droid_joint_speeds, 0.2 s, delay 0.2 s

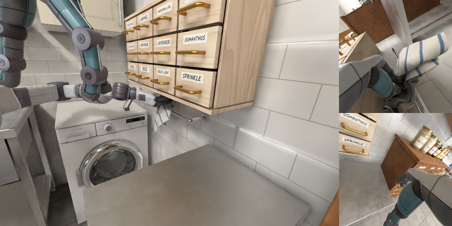R joints 154 25 -75 107 -95 103 -100, 637 61 1220, 0 0 -100, 100 0 0, 119, tips 21 -14 152, 30 130 154, 6 130 155. L joints -36 70 76 120 23 -22 -23, 647 710 1028, 68 72 -11, -73 69 0, 0, tips 21 -41 154, 30 -62 155, 3 -62 155. Torso joints 279. Camera 837 -111 1250, -19 92 -34, 98 21 3

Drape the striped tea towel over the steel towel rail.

[0.00, 0.00, 0.00, 0.00, 0.00, 0.00, 0.00, 0.00, 0.000, 0.000, 0.000, 0.000, 0.000, 0.000, 0.000, 0.000, 0.000, -0.04, 0.01, 0.01, -0.07, 0.06, 0.08, -0.04, 1.00, 0.000, 0.000, 0.000, 0.000, 0.000, 0.000, 0.000, 0.000, 0.000, 0.000]
